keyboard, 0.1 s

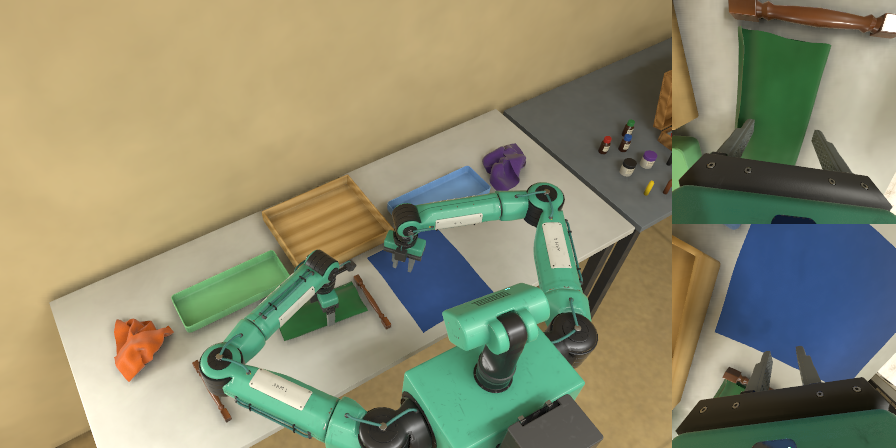R 165 1493 1085, 1 100 0, 93 -1 -37, 35. L -68 1529 959, 0 100 0, 39 0 -92, 85. Base. Camera 1566, -2 77 64, 100 2 0

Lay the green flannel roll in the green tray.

L> a1
